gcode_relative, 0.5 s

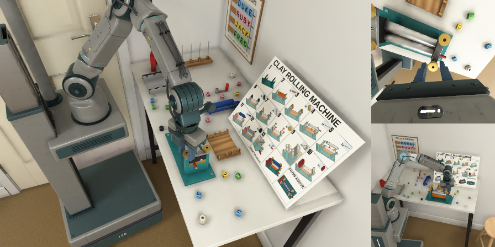R 271 -459 117, 0 0 -100, 29 -96 0, 33. Camera 24 -932 796, 32 62 -72, 89 -46 0

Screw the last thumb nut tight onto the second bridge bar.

G91 G1 X-0.3 Y-0.1 Z0.1 A-0.1 B0.2 C-54.7 S0.4
